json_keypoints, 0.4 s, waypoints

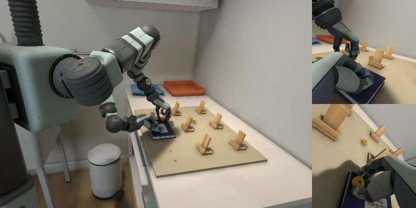R 516 -191 47, 1 0 -100, 41 -91 0, 21, tips 12 22 104, 21 55 105, 4 56 105, -8 36 47. L 398 -243 57, 34 -82 -46, -94 -25 -23, 0, tips 12 -33 104, 18 -41 105, 3 -41 105, -10 -41 101. Base. Camera -233 -599 472, 79 48 -38, 53 -85 4
{"right": {"points": [514.9, -191.5, 167.3, 507.6, -172.9, 47.2, 524.4, -210.0, 47.4], "thumb": [11.8, 22.3, 104.3], "index": [21.0, 55.4, 105.3], "middle": [4.4, 55.9, 104.8], "ring": [-8.2, 36.4, 47.0]}, "left": {"points": [357.2, -144.4, 111.9, 388.2, -245.5, 54.3, 407.0, -240.4, 59.0], "thumb": [11.9, -33.4, 103.7], "index": [18.1, -40.6, 105.0], "middle": [3.5, -40.7, 104.7], "ring": [-9.6, -41.2, 101.3]}, "base": [0.0, 0.0, 0.000]}

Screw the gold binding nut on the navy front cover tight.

{"right": {"points": [516.2, -191.9, 166.8, 506.4, -168.3, 46.7, 527.6, -215.2, 46.8], "thumb": [12.7, 17.6, 104.4], "index": [19.8, 61.8, 105.4], "middle": [4.4, 61.1, 104.8], "ring": [-8.2, 35.3, 51.2]}, "left": {"points": [357.3, -144.6, 106.5, 387.8, -245.4, 48.1, 406.6, -240.5, 52.8], "thumb": [12.6, -37.0, 102.5], "index": [18.4, -40.3, 104.8], "middle": [3.6, -39.7, 104.6], "ring": [-10.3, -42.8, 102.3]}, "base": [-0.1, 0.0, 0.000]}
